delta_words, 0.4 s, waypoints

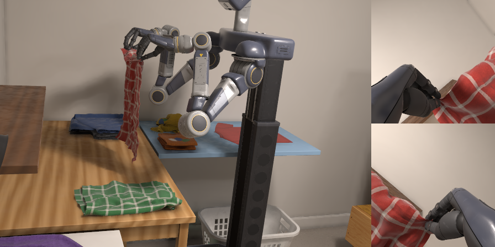R -226 192 1809, -54 72 -44, -56 -70 -45, 0, tips 16 37 125, 22 50 126, 4 50 125, -13 47 122, -28 49 110. L -151 191 1563, -69 72 6, 72 69 -7, 0, tips 13 -38 125, 21 -49 125, 2 -46 125, -12 -47 122, -27 -49 109. Base. Camera 1493, 2 27 96, 100 -9 0

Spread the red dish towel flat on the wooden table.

R right 4 down 8 away 1 tipaway 0t504535482i497480491m501491495r500501500l500500500 L right 4 down 8 away 1 tipaway 0 open 1t506465483i498520490m502508496r500499500l500499500 B500500500
